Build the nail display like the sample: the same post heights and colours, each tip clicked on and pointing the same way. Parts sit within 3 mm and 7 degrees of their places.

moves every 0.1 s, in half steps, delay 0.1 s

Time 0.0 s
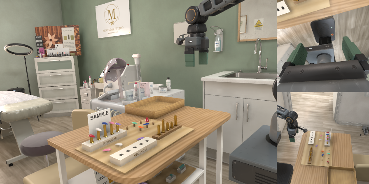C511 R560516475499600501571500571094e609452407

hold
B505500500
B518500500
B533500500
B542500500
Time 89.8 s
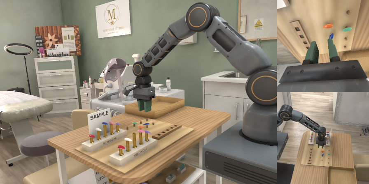C511 R503568495500600499432501574027e558473448

R506556546500546500500
R504562528500528500500
R502550513501512501500
R500534503
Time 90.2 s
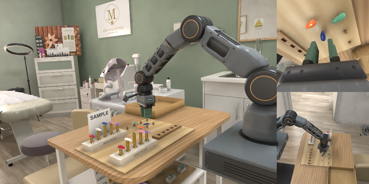C511 R504580504500600499458501591027e555481456

R500518500500500500500
hold
hold
hold
R501508499500506500500
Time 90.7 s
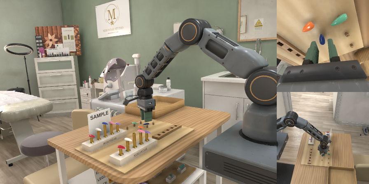C511 R504583504500600500458500591027e554484458

R501518499500512500500
R501526499
R500526500
R500518500
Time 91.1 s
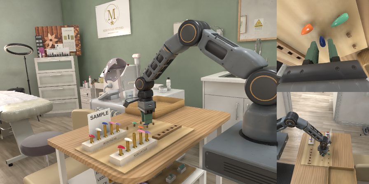C511 R504587504500600500463500593027e553485458

hold
hold
R500498500500500500473
hold
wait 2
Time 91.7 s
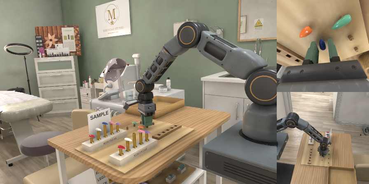C511 R504589504500600499463500593027e552486459

hold
hold
hold
hold
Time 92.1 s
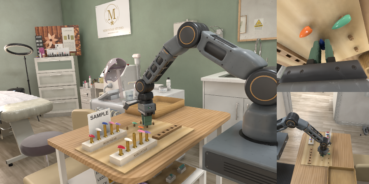C511 R504589504500600500463500593013e552486459

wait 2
R501488499500502500500
R504478496503508500500
R515478489503522500500
R525484482500540500500
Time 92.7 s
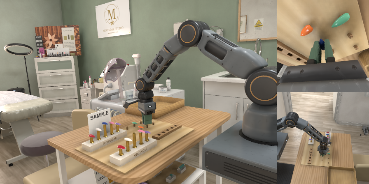C511 R505586504500600500466500594013e553484458

R534494477499554499500
R537504474499560499500
R529520480500546500500
R517536488500526500500
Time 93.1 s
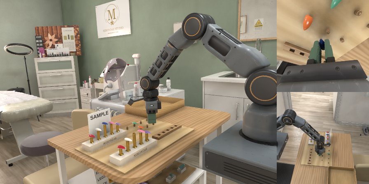C511 R512585499500600500503500600013e557479456

R507536495500510500500
R501526499
R501512499
R500504500500500500500
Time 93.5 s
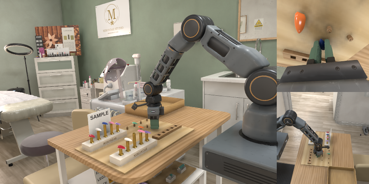C511 R514592497500600500515500599013e555481457

hold
hold
R500500500500500500514
hold
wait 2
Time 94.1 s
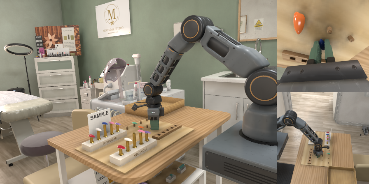C511 R514592497500600500515500599015e555481457

hold
hold
R500492500
R500478500
R506472500
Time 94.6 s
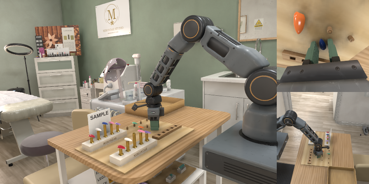C511 R514592497500600500515500599027e555481457

R515476498
R518486498
hold
hold
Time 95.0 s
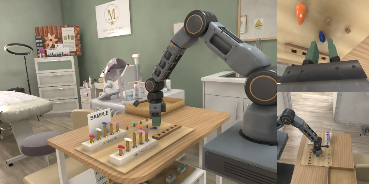C511 R516587497500600500515500599027e558477455

hold
R490508502500502500500
R483520503500504500500
R486526503500504500500
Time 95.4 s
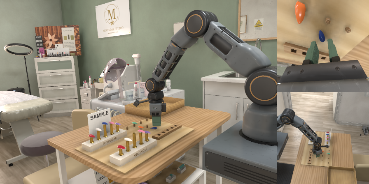C511 R516587497500600500515500599027e558478455

R494526500
R499516499
R500506500
hold
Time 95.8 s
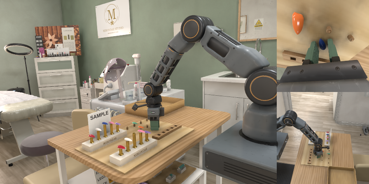C511 R514592497500600500517500599027e555481457

R500500500500500500473
R500500500
hold
hold
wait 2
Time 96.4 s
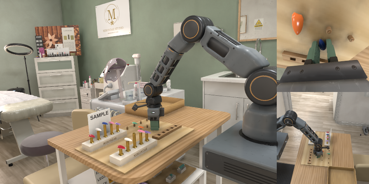C511 R514592497500600500517500599021e555481457

hold
hold
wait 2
R500484500
R500466500
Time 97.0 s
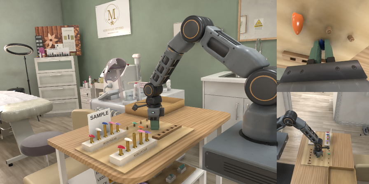C511 R514592497500600500517500599013e555481457

R500442500
R499420499
R495398493500492500500
R494392483500478500500
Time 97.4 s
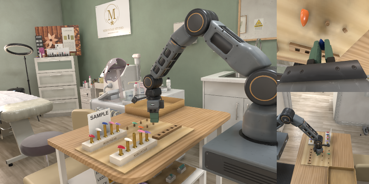C511 R514580497500600500517500599013e559475453

R486410462499452499500
R477434443499428499500
R473462435499418499500
R475482433500416500500
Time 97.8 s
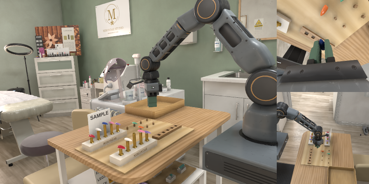C511 R511561489500600500483500598013e565466443

R473494432499416501500
R473498432499416501500
R473502432499414499500
R472500433499414499500
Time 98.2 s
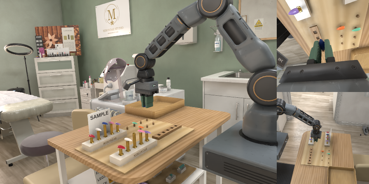C511 R506558476500600500433500574013e565463436

R473500432499414501500
R475500433499416501500
R473500432499414501500
R472500433499414499500
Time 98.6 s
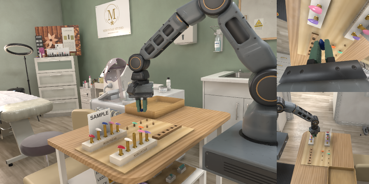C511 R499558459500600500400500510013e563462430

R473500435499416499500
R475502436499418501500
R479508443499430501500
R483516454499444501500
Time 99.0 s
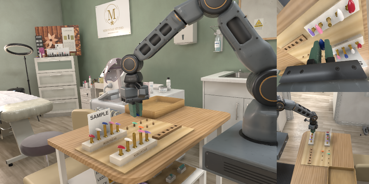C511 R493558445500600500415500448013e561463425

R488522472500464500500
R495524487500484500500
R500516497
hold
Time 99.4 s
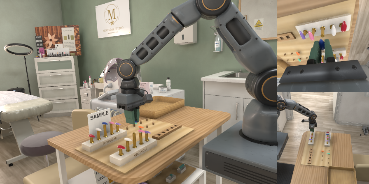C511 R490562438500600501433500426013e558464423

R500500500500500500500
hold
R500502500
R501512501
R501526501
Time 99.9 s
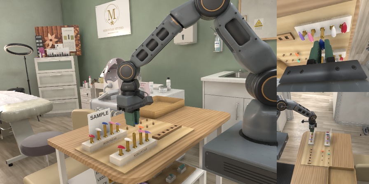C511 R490564438500600500433500425013e557465423

R501534501
R500534500
R500524500
R500518500
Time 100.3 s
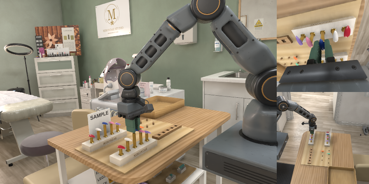C511 R490570438500600500433500425013e554467424

R500514500
R500514500
R501520501
R503526500
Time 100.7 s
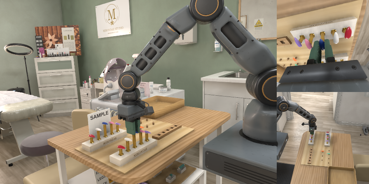C511 R490572438499600500433500425013e553468424

hold
R501524499
hold
hold
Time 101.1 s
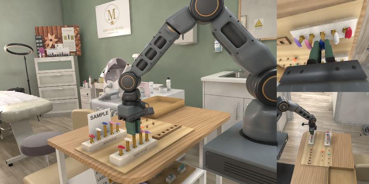C511 R490573438499600501433500425013e553468424

R503518500
R503512500
R501506499
R501502499499500499510
R503500500499500499508
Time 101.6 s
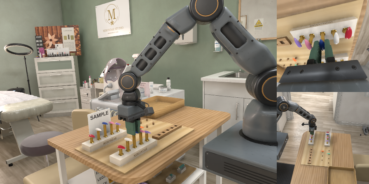C511 R490573438499600500433500425013e553468424

hold
R500500500
R500498500
R500488500
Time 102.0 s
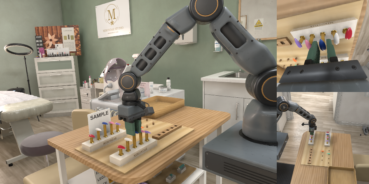C511 R491573438500600500433500425021e553468424

R500472500500500500539
R500450500
R504434496
R520424481
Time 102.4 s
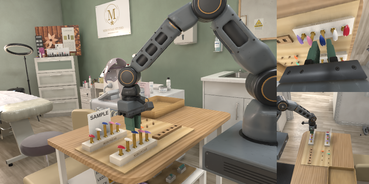C511 R491567438500600500433500425021e556465424

R537424466
R546440459
R548464460
R537480469
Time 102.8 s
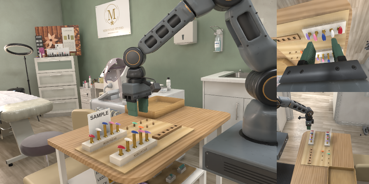C511 R498551431499600500433500425048e569458419

R523488478
R510494490
R503498497
hold
